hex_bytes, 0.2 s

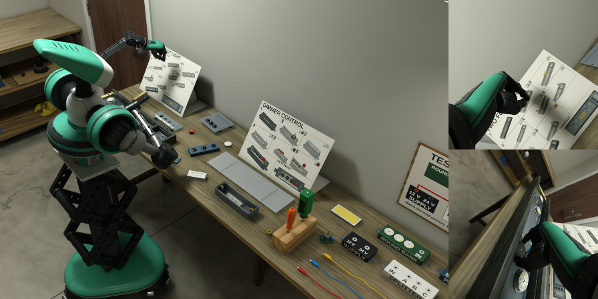R -453 1324 1862, 26 94 23, -64 -1 77, 20, tips 14 22 124, 15 69 125, 7 45 63, -10 43 56, -22 42 51. L -316 1069 2121, 24 93 26, -89 32 -32, 0, tips 10 -46 122, 21 -49 125, 6 -44 69, -10 -41 61, -22 -40 55. Base. Camera 2232, 1 62 78, 100 -2 0

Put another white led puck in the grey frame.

800800800800800800C817F97A980D7F885180D800800800800800800800800800800800800800800800FF5800800800800800800800800800800800800800800800800800800
